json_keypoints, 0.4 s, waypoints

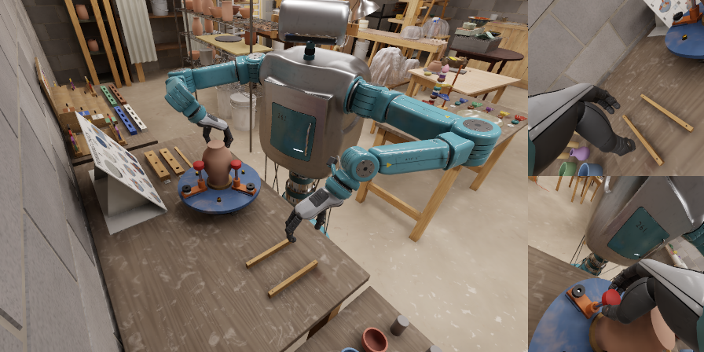R 377 -148 196, 0 0 -100, -84 54 0, 27, tips 16 25 124, 24 66 125, 6 67 125. L 477 300 172, 0 -1 -100, -92 39 0, 64, tips 15 -7 124, 24 -86 126, 6 -86 126. Base. Camera 910 509 706, -61 -50 -61, -65 76 3
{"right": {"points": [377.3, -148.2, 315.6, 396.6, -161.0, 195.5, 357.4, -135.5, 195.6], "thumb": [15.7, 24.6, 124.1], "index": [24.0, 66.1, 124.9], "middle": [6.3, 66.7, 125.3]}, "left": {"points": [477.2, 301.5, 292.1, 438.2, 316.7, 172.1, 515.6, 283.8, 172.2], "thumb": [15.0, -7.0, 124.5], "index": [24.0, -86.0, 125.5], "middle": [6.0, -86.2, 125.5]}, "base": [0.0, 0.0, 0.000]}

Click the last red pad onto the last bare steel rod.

{"right": {"points": [376.7, -148.6, 306.4, 389.7, -157.3, 186.4, 363.3, -140.1, 186.5], "thumb": [17.8, 56.5, 112.2], "index": [21.7, 51.3, 120.0], "middle": [5.6, 48.8, 117.6]}, "left": {"points": [477.2, 301.3, 292.1, 438.3, 316.4, 172.1, 515.4, 283.7, 172.2], "thumb": [14.8, -7.6, 124.5], "index": [24.0, -86.2, 125.6], "middle": [6.0, -86.7, 125.5]}}
